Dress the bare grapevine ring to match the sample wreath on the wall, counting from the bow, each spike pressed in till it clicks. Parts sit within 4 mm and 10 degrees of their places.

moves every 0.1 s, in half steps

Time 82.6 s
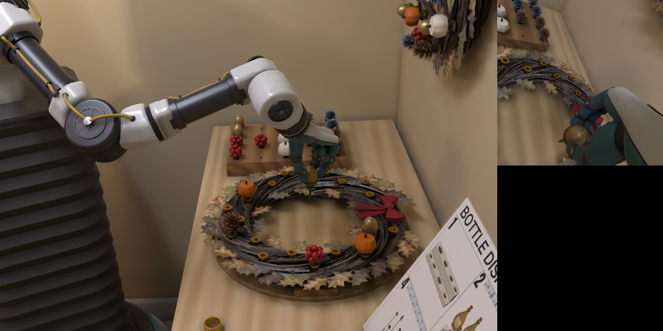C529 R527642501500600500574500568019t516530624i524564626m506564625r490543556l478542551e431606486

Ri498486495m500489495
hold
hold
B503500503
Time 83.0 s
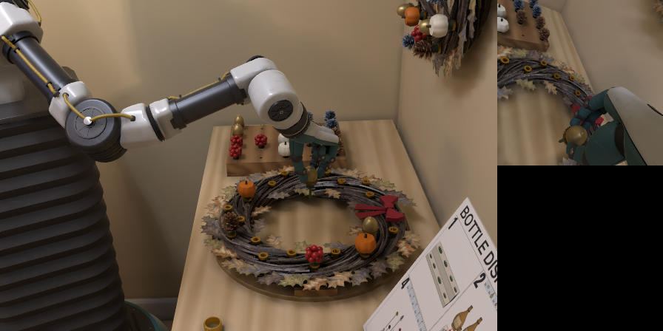C529 R527642501500600500573500568019t515529624i525563625m506563625r490543556l478542551e431606486

B511499510
B522498521
B532498530
B539497537
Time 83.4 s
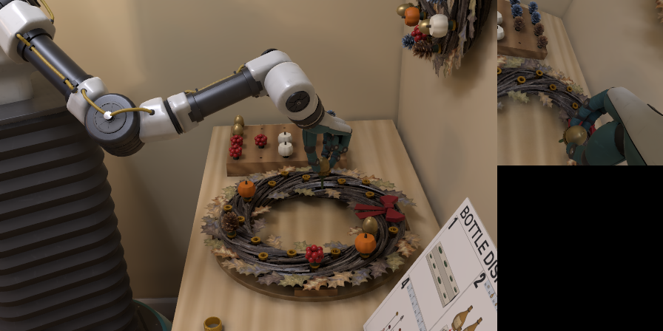C529 R536642512501600500570499572019t515529624i525563625m506563625r490543556l478542551e444606493

B541497539
B539497537
B533498532
R488492499 B523499523
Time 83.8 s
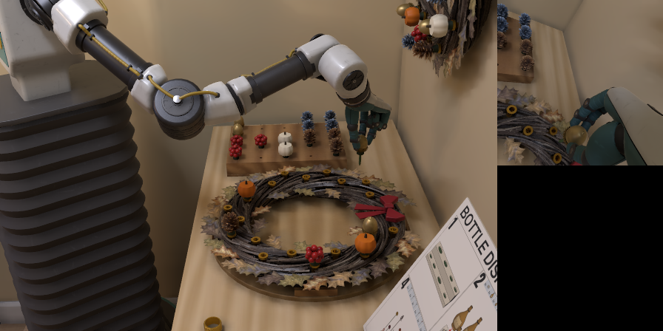C529 R559643538500600500562500579019t515529624i525563625m506563625r490543556l478542551e466606507

B511500511
hold
hold
hold
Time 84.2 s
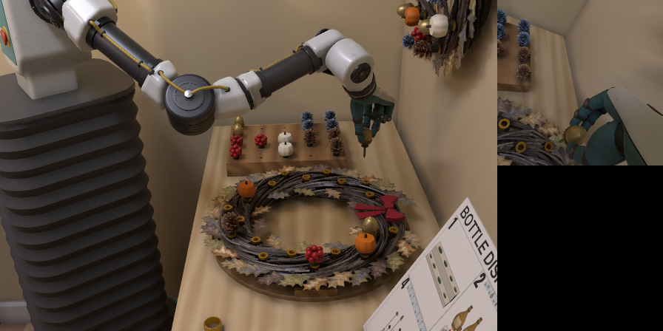C529 R560642542500600500560500580019t515529624i525563625m506563625r490543556l478542551e469605509

hold
hold
hold
hold
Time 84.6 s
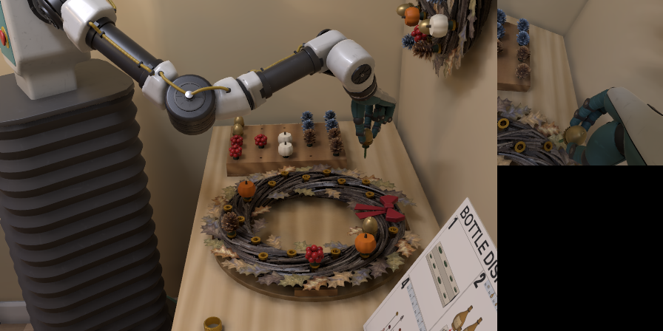C529 R561643542500600500560500580019t515529624i525563625m506563625r490543556l478542551e470606510

hold
R500522500
R504550500
R505572502
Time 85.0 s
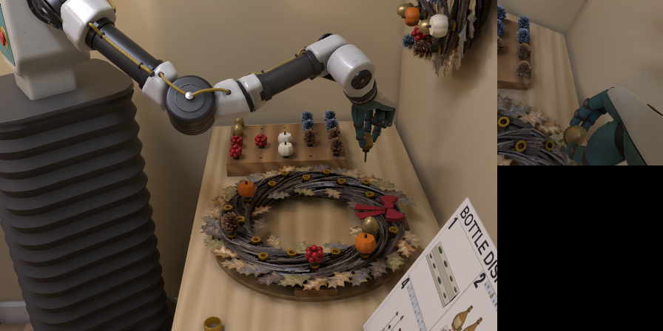C529 R561647542500600500560500580019t515529624i525563625m506563625r490543556l478542551e470607512

R503570501
R498560501
R496548502
R496538500
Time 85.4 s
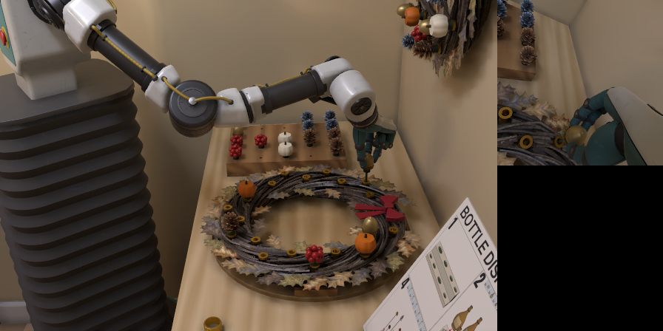C529 R562659542500600500560500580019t515529624i525563625m506563625r490543556l478542551e470611517

R496536502t504524492
R496534500
R496530502
R496524502
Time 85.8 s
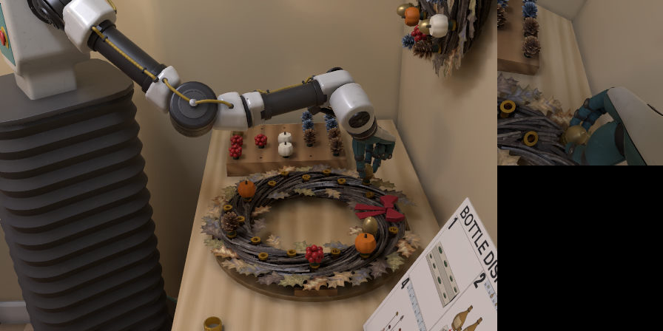C529 R562665542501600500560499580019t516529624i525563625m506563624r490543556l478542551e470612519

R496528500t503528489i497485495m500488495
R496526500t502531487i497484494m500486494
R496524500t503534485i496482493m499485493
R496514500
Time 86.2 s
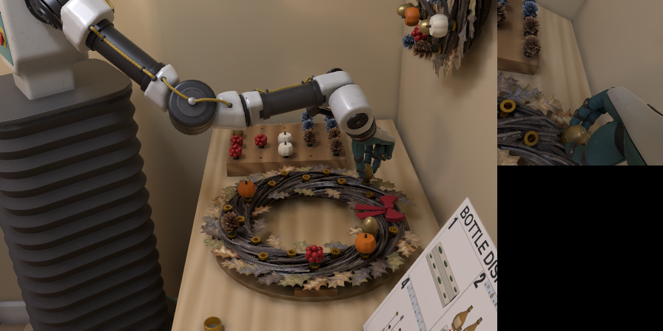C529 R562665542502600500560499580019t516529624i525563625m506563624r490543556l478542551e470612520

R496502500m499485494
R497494499
R498490501
R498490501
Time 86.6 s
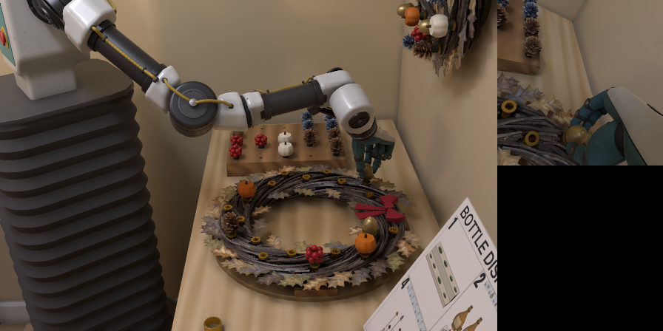C529 R562665542500600500560500580018t516530624i524563625m505563625r490543556l478542551e470612519

R496490502
hold
Rt503532486
hold
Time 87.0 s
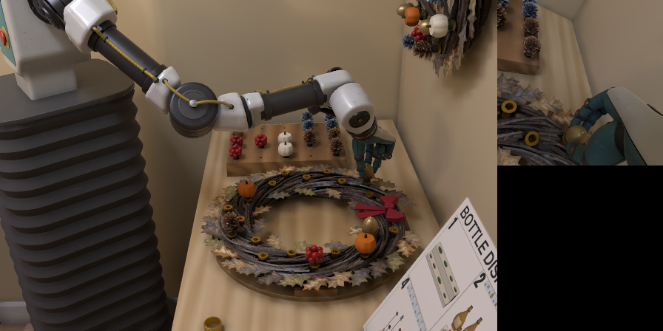C529 R562665542500600500560500580018t516530624i524563625m505563625r490543556l478542551e470612518

Rt501517495i499491498m500492497
R496496502t500501500i500500501m500500501
Rt500498500i500502500m500502500
R496498502t500496500i500504500m500504500
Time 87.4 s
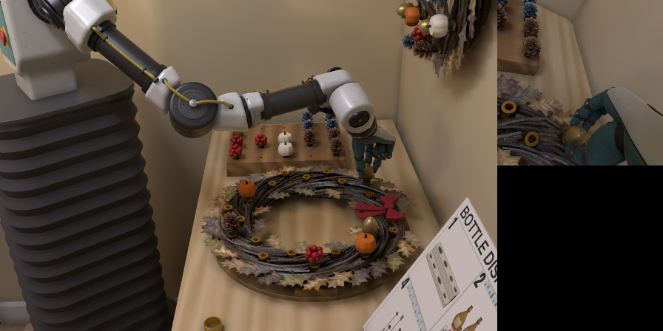C529 R562665542500600500560500580023t515527624i524565626m505565626r490543556l478542551e470612518

R496482502t500493499i500507499m500508499r500499502l500499501
R495452504t500494500m501507500r500498506l501497503
R493438528500502500500t500496500m501504500r500499504l501498505
R485450567500504500500t500499500r500499503
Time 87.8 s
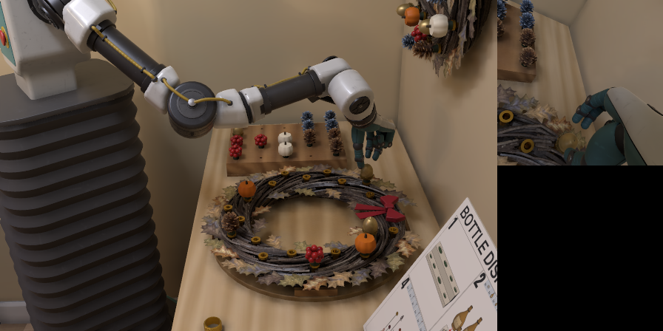C529 R562657545500600500561500579035t515521624i524572625m506571625r490541560l479539554e469611517

R476474601500506500500t500501500r500499505l500500502
R475488617500508500500r500499505l500500503
R476494619500510500500l500500503
R479498620500510500500r500500502
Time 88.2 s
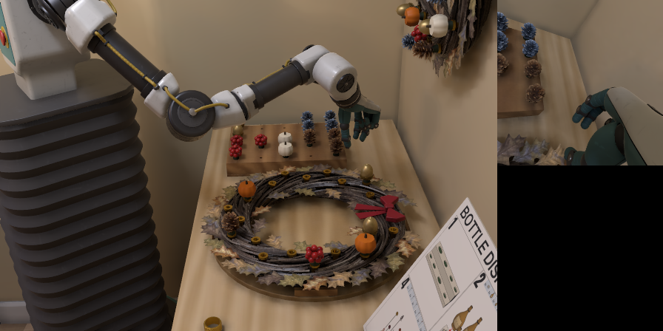C529 R557656566500600500565500576034t515522624i524572625m506571625r490540565l478539558e467619526

R478498618500508500500l500500502
R477498617500508500500
R477500617500508500500
R477500617499508498500l501500501
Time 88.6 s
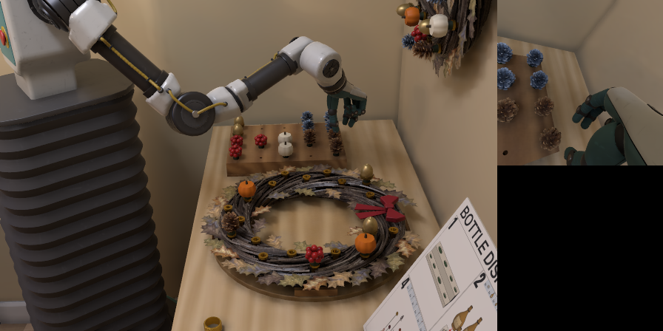C529 R553656588500600500569500572034t515522624i524572625m506571625r490540566l478539559e464625544

R479504602499508498500
R483508583500508500500
R488510554500508500500
R493504528
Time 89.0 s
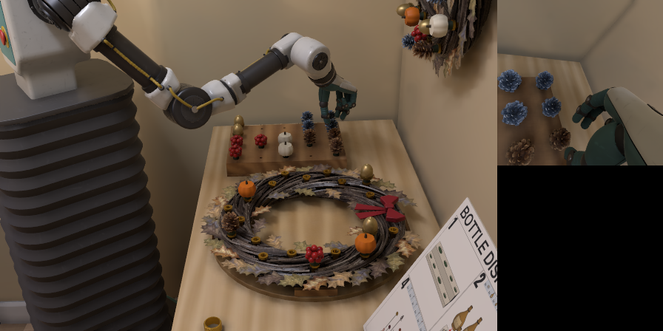C529 R551658603500600500573500568034t515522624i524572625m506571625r490540566l479539560e461626559

hold
hold
R497520499t500497500i500502500m500502500
R498540501
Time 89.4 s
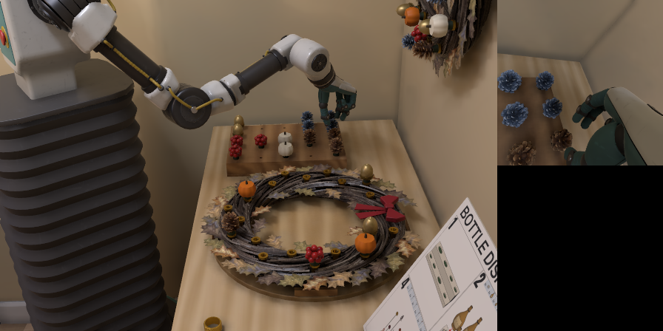C529 R551661603500600500573500568036t515521624i524573625m506572625r490540566l479539560e461627560

R496552502
R499546503m500501500
R498536501
R498526501
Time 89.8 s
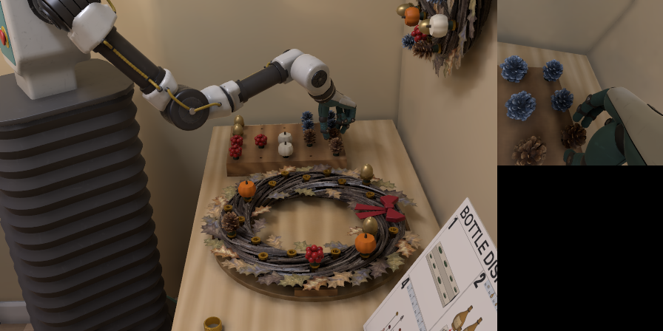C529 R551669603500600500573500568039t515520624i524574625m506574625r490540566l479539560e459627560

hold
hold
hold
Rt500506500i500494500m500494500
Rt500501500i499499500m500499500
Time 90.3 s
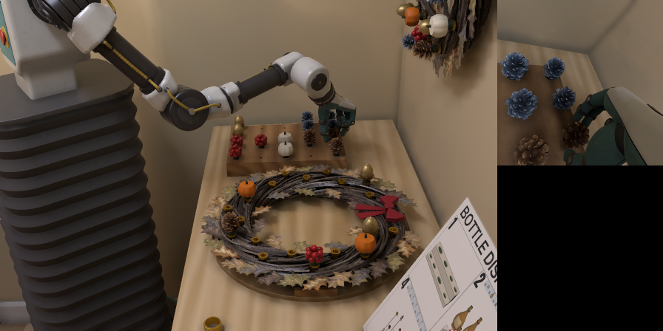C529 R551671603500600500573500568038t515520624i524573625m506573625r490540566l479539560e459628560

Rt500507499i499497499m500497499r500500499l500500499
Rt500503500i500495500m500495500r500501500
Rt500508500i500496500m500495500l500499500
Rt500497501m500501501r500500501
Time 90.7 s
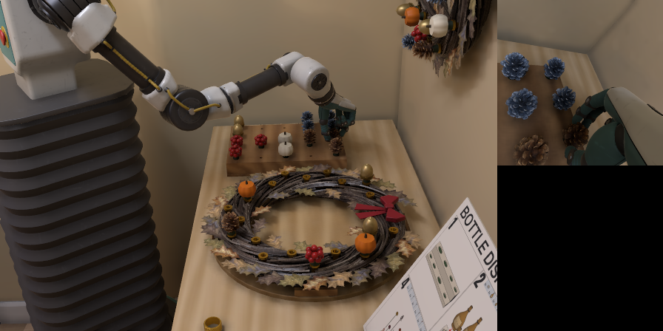C529 R551671603500600500573500568030t515524624i524568625m506569626r490540566l479539559e459628560

R496498500t500504499i499500500m500499499
Rt501510497i499497499m500495498r500500497l500501498
Rt501515496i499496498m500493497l501500497
Rt501510498i500496499m500495498l501501497
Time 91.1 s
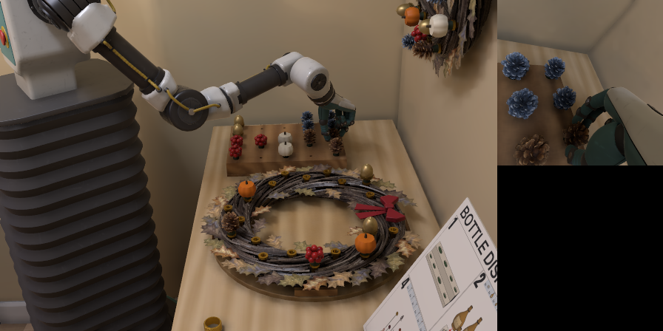C529 R551671603500600500573500568028t516526624i523568625m506569625r490540564l479539558e459628560

R498492501t500510498i500495499m500493498r500500497l501501497
R498464501r500500497l501500497
R498432501l500500498
R499400498t500511498m500494499r500500497l500500498
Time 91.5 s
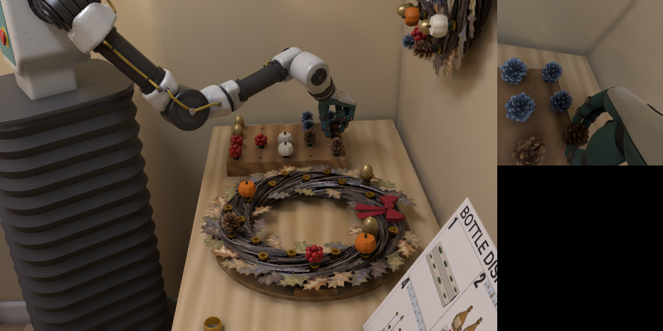C529 R551666603500600500573500568028t515525624i524568625m506569625r490540561l479539555e460627560

R498388492
R503390468t501512497i499495499m500494498r500501497l500501498
R505404440t501514497i499494499m500493498l500501498
R510434412t501516496i499493498m500492497
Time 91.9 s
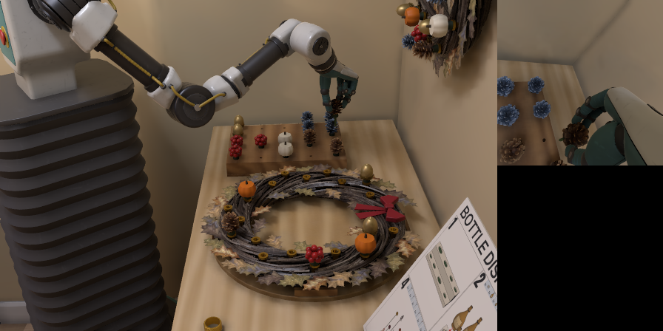C529 R552646598501600500573499568028t516526624i524568625m506569625r490541558l479540552e464624555

R510462394r499501499l500501499
R512484384t501517495i499492498m500490497l500501499
R513492381
R512494384m500491497r500501499
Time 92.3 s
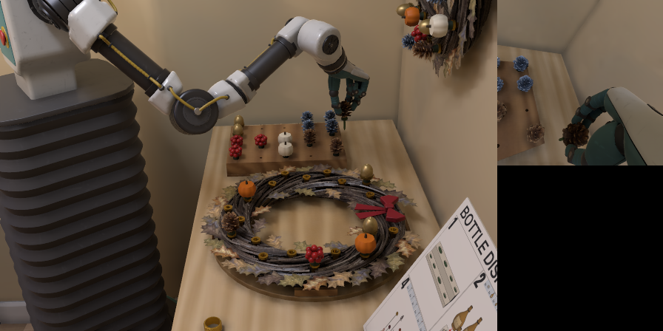C529 R555642577500600500573500568027t516526624i524567625m506569625r490542557l478542551e467621535

R511496382
R511496382
R513498381
R512498380
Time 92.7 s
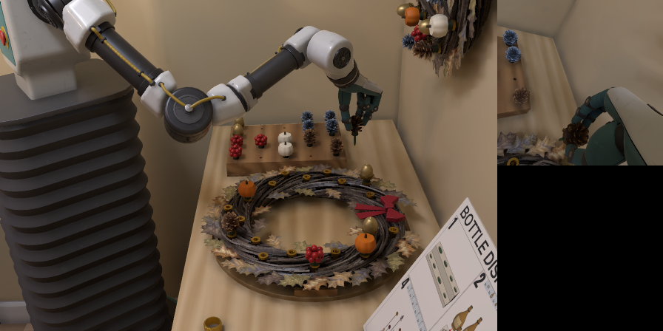C529 R558642555500600500573500568027t516526624i524567625m506569625r490542556l478542551e467613515

R513502381
R512516389
R510534403
R506548431
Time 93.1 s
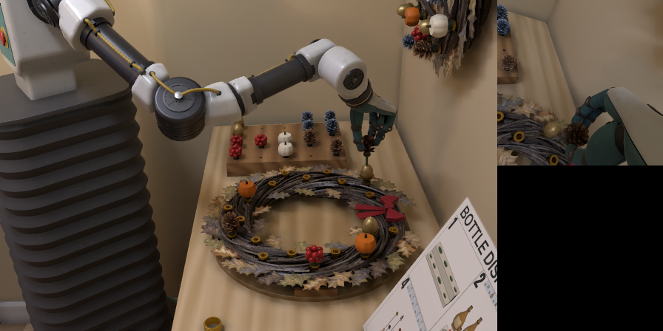C529 R561645533500600500573500568027t516526624i524567625m506569625r490542556l478542551e466604502

R502550462
R499534487
R497514499
hold
